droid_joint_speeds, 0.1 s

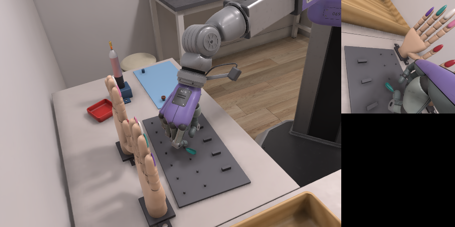R joints 25 81 127 16 -49 -30, 701 -242 832, -3 -2 -100, 100 -3 -3, 4, tips 17 31 104, 18 64 105, 6 36 87, -9 31 79, -18 32 70. Torso joints 630. Base. Camera 1126 35 1312, -64 -47 -61, -52 85 -11

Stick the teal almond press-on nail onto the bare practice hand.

[0.15, -0.02, 0.059, 0.44, -0.30, 0.14, 0.95, 0.000, 0.000, 0.000, 0.000, 0.000, 0.000, 0.000, 0.000, 0.000, 0.000, 0.000, 0.000, 0.000, 0.000, 0.000, 0.000, 0.000, 0.000, 0.00]
